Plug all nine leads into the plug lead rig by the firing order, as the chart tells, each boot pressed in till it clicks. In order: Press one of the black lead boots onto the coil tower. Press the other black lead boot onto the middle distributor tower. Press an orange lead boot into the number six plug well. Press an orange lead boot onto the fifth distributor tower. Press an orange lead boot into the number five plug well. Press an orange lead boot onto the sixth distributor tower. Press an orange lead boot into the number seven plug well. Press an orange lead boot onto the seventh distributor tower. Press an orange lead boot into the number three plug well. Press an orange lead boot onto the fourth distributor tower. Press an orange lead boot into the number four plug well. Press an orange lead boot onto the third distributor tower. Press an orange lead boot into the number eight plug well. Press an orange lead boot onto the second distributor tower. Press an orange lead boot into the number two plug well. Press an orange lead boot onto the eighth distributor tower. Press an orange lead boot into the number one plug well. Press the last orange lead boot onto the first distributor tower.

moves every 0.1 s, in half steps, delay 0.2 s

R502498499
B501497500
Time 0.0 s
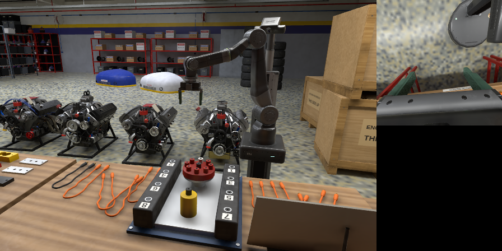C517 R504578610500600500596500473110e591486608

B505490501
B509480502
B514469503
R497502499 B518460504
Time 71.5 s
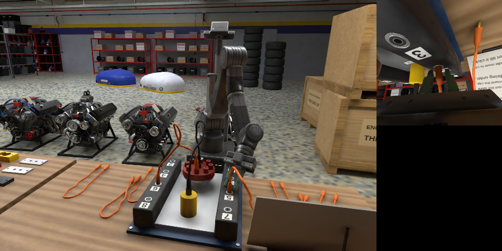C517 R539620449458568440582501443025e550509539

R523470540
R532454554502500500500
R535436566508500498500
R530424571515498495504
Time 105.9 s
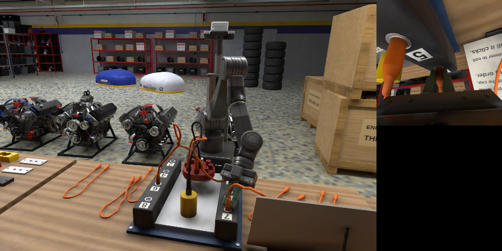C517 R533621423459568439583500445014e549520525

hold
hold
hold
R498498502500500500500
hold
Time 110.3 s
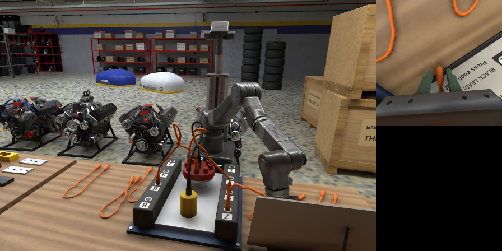C517 R575641408517596477577473443032e559546506

hold
R498498502500500500468
hold
hold
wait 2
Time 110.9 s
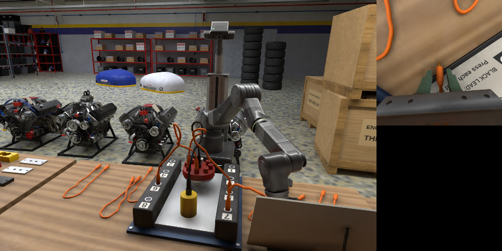C517 R575641408517596477577473443032e559546506

hold
R500494502
R503478512498502502500
R503456524497502505500
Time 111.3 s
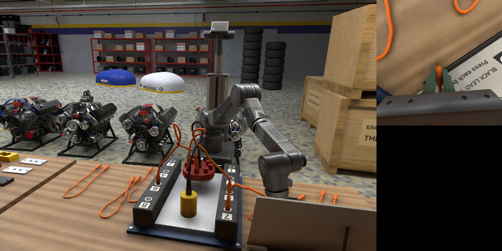C517 R575641408517596477577473443014e559546507

R498436546495502507500
R490430566494504511500
R479434582491504514500
R469442595491504516500
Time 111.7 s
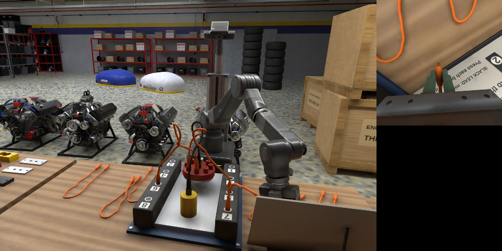C517 R574629417511596473578475442014e560532516

R462448600492506518500
R463448602492506518500
R463450602490506519500
R461450603490506519500
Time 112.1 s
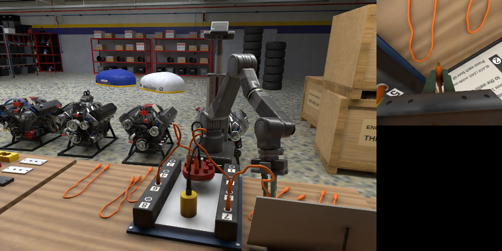C517 R567617438498594466578481441014e558513536

R461450603491506516500
R461448603491504516500
R461448603492504518500
R461450603492506518500
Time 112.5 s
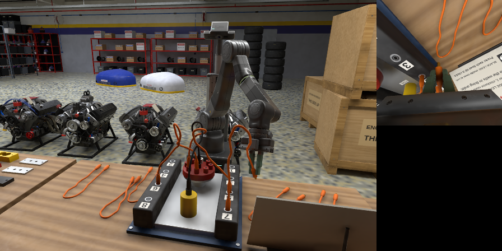C517 R559606460484590459578486439014e553500557

R461450601490506519500
R456454598489506517500
R443470584491506516500
R427490567493506516500
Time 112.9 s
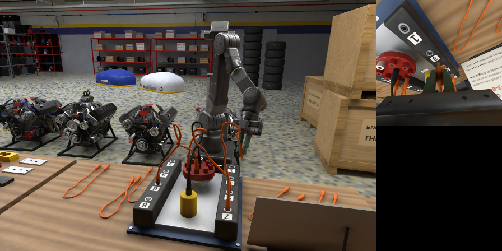C517 R550596482471584453577492437014e545492579

R410510548493504514500
R397524535492504512500
R389532528492504512500
R389534524493504514500
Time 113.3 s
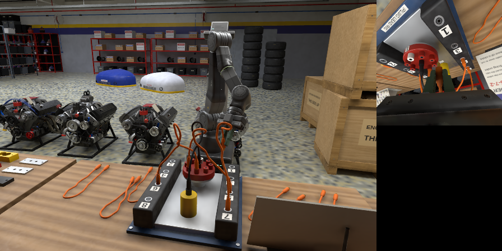C517 R531597494461578450576496435014e539491588

R397530516494504511500
R409526504496504509500
R427522485
R444516469498500502500
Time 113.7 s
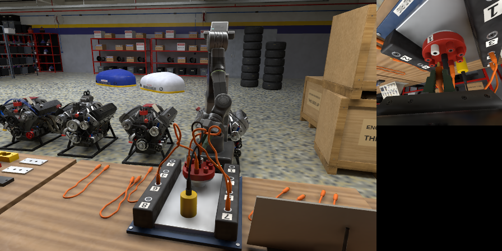C517 R509604497454572448574500433014e536491584

R460508468
R474504475
R487500486
hold
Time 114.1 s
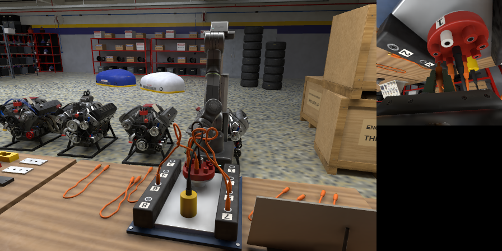C517 R500606491453571448574500433014e532493576

hold
hold
R500500500498500500500
hold
hold
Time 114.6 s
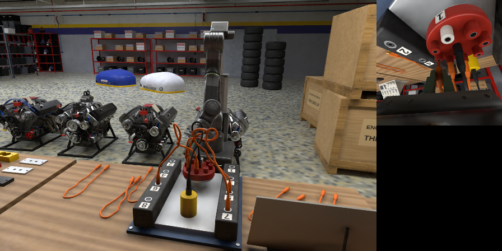C517 R499606490453571448574500433014e532493575

hold
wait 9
R502502500500502502500
R504506499
R502508500
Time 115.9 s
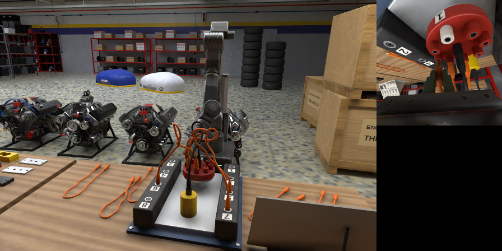C517 R499607490452571448574500433014e532493574

R498510502
R498510502
R500514500
R500514498
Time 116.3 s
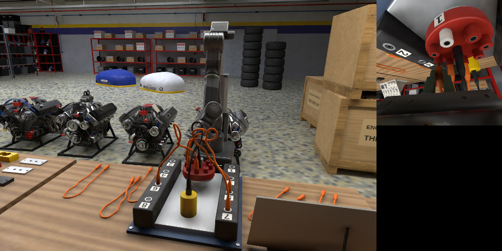C517 R499609490452570448574501433014e532493572

R500514498
R500516498
R500518498
R500522498
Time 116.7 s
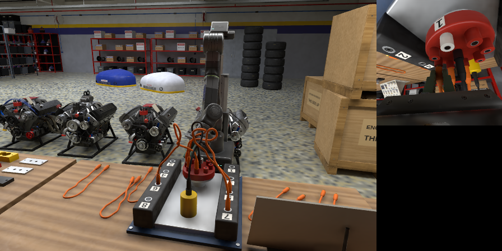C517 R500610490451570448574501433014e531494570

R500520498
R500524498
R500502498500500500500
R500502498502500498500
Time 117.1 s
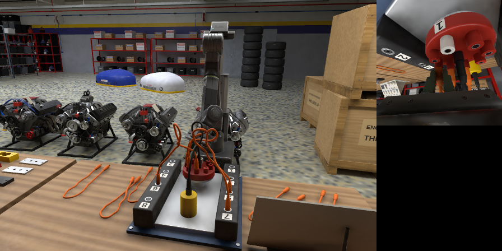C517 R500611490451569447574501433014e530494569

hold
hold
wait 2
R500500500
hold
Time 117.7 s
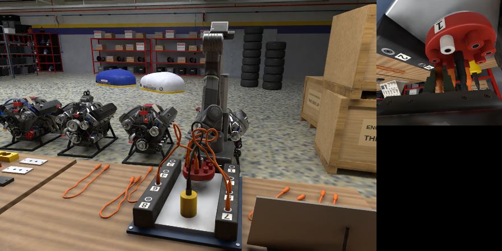C517 R500611490451570447574501433014e531494570

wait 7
R500500500500500500510
hold
hold
hold
hold
R500498502
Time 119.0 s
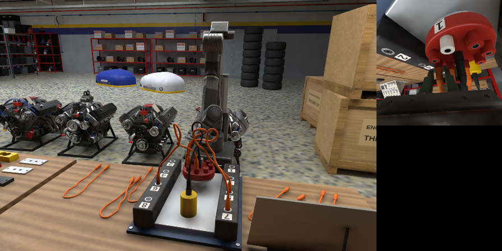C517 R499611490451570448574501433024e531494570

hold
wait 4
R502500500502500500500
hold
hold
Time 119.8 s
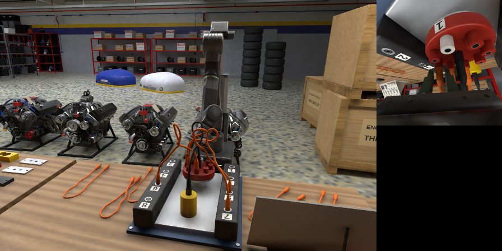C517 R500611490452570448574501433024e531494570

R500500502
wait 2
R511492512
R524480524
R543468538502500498500
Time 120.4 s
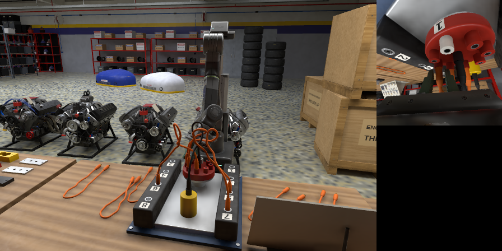C517 R501611491452571448574501433024e532494571

R563464546503500495503
R585476543508500492500
R601498533514500487504
R617520522519500484500
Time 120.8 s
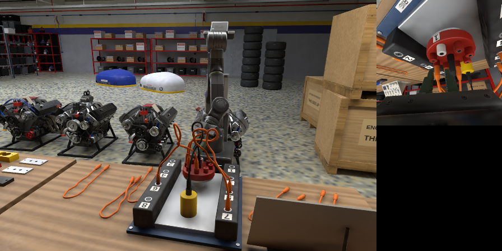C517 R514604499454574450574500433025e537491585

R626532514522502481500
R629536511524502478500
R626538507525500476504
R617538501527500474500
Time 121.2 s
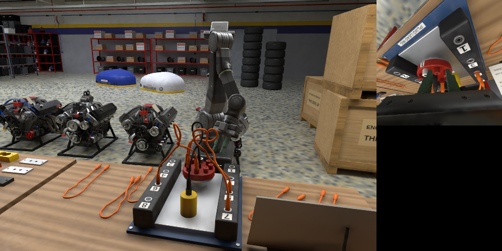C517 R540610503465586462573500432028e543492583

R609538493530502471500
R594538482535502466500
R583538470539502461500
R578538465540502459500
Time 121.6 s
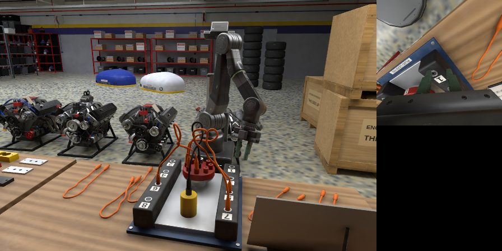C517 R564618502484597483573500432032e553495572

R574534465539502461500
R548520475525502474500
hold
R498500498502500498500
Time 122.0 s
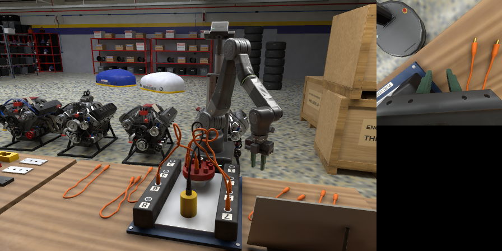C517 R579625496509599509572500431032e558501556

hold
hold
R507504496505502495500
R521508491510504490500
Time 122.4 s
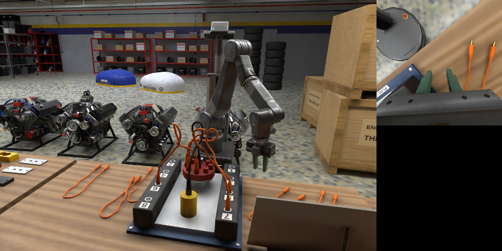C517 R579625495510599510572499431032e558502555

R539518483518504480500
R556524476525506472500
R567528469530508467500
R573528468533510464500
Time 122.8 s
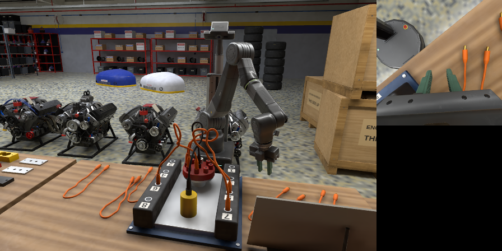C517 R587629492524595522569499428032e560508545

R567532471532510467500
R556536477527508472500
R539538490516504480500
R524540499508502488500
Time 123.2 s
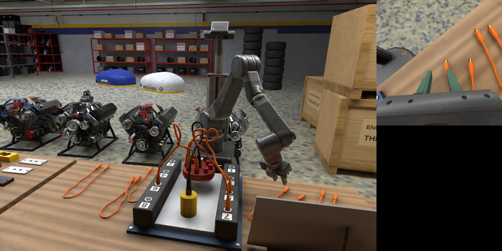C517 R602636485546579539564501423032e564522527

R513532503
R505522503
R501510504
hold
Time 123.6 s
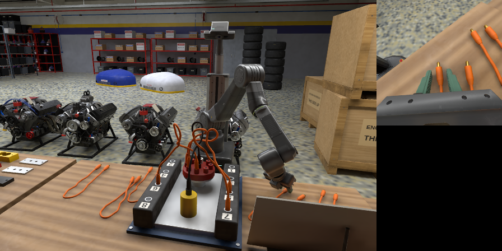C517 R606643485551575542564500423032e566528522

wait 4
R497498503
hold
hold
hold
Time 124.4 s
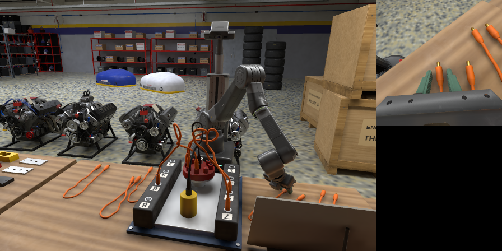C517 R606644485551576542564500423032e566528522

R498498500500500500468
hold
hold
R500498502
hold
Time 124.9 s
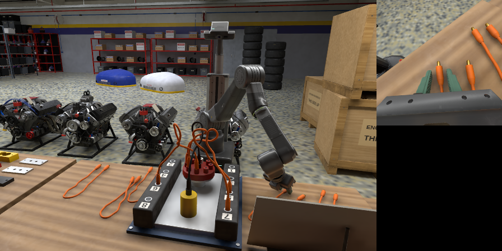C517 R605644485551576542564500423016e565528521

hold
R498490502
R498474502497500503500
R497454503491498506500
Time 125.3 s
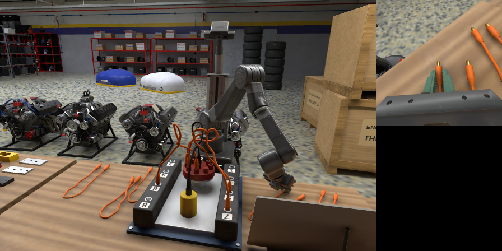C517 R606643485550576542564500423014e565528522

R493436506486498511500
R486434509481496518500
R475446516475494524500
R467462517470494529500
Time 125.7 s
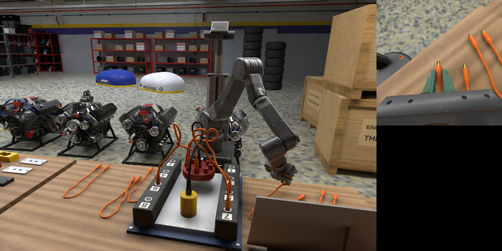C517 R604631486543583535565498424014e564518532

R461472519466494532500
R460476521464492532500
R458478522463492535500
R458476522463494535500
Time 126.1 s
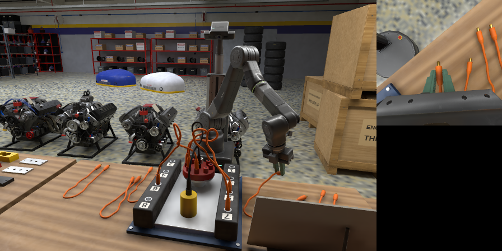C517 R596625490521597514570495428014e564506549

R458474522464494534500
R457474520464494532500
R457474520464494532500
R454472516464492532500
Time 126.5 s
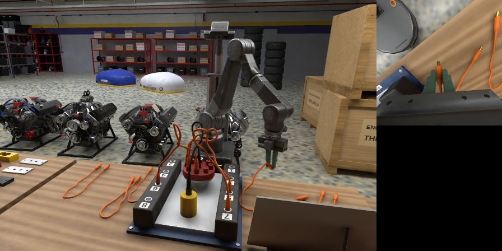C517 R587619494496599488574494433014e562499564

R449472509464492532500
R434472496466494532500
R415470478466494530500
R402470462468494530500
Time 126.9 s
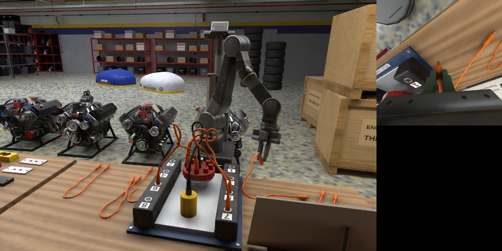C517 R576614496475589462579496439014e559496572

R398474453471494527500
R405484451474496522500
R420498452481496516500
R439514454488498511500
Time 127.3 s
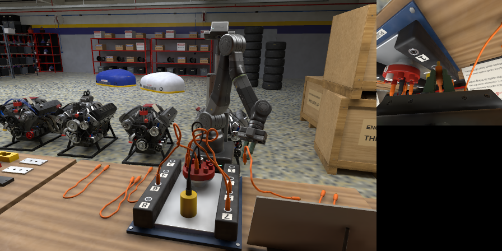C517 R555609486461573443582499442014e553495570

R458526456
R471528461
R480522474
R487512486
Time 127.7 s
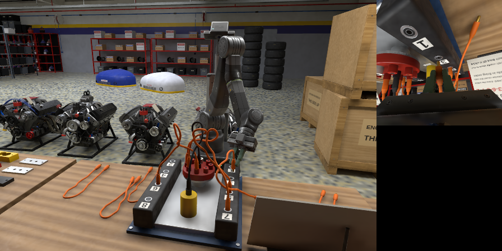C517 R545613477458568440582500443014e551499559

hold
hold
hold
hold
R498500500498500502500
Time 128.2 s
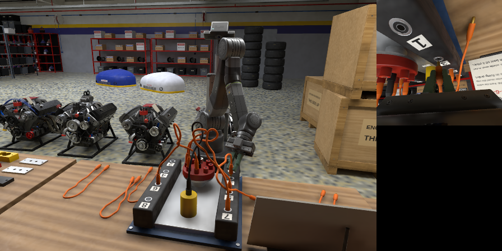C517 R544615475458568440582500443014e551500557

R500504498497500503500
R500508498495498503500
R500510500
R500510502
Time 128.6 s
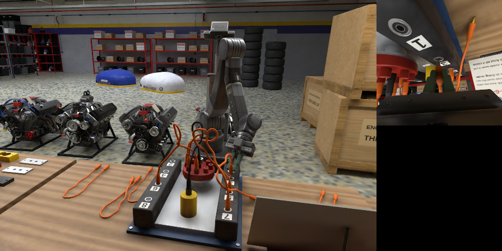C517 R544616474457566438582500443014e551501555

R500510502498500500500
R498512502
R498514500
R500514500
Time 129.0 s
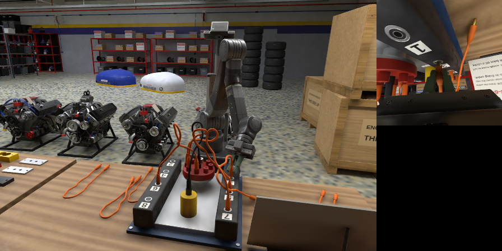C517 R544618475457565437583500444014e552502552

R498514500
R498516500
R498520498
R498520498
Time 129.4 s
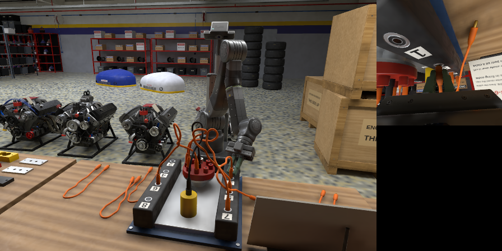C517 R544620475457564436583500444014e552503550

R498520498
R498526498
R500500498500500500500
R500502498503500497500
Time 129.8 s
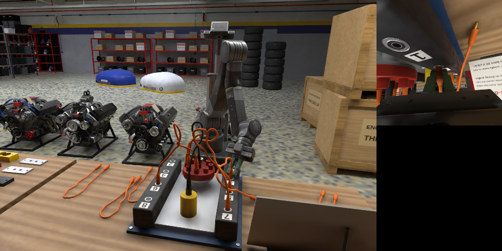C517 R544621475456563436583500444014e552503549

hold
hold
hold
hold
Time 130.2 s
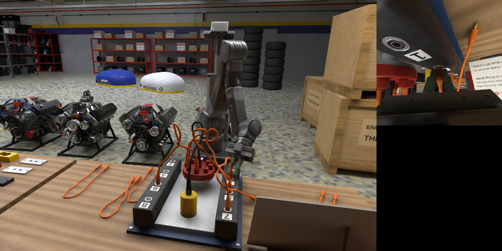C517 R544621475457564436582500443014e552503550

hold
hold
hold
R500500500500500500500
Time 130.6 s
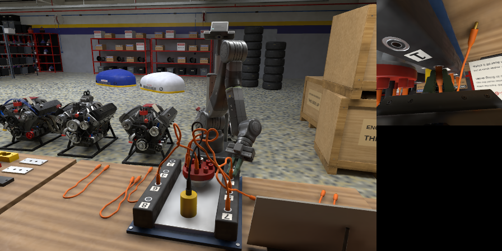C517 R544621475457564437582500443014e552503550

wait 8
R500500500500500500511
hold
hold
hold
R498498502
hold
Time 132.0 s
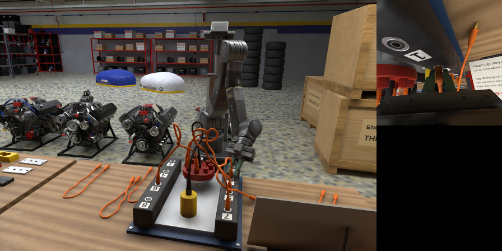C517 R544621474456564437582500443025e553503550

hold
hold
R507492513502500498500
R519482529
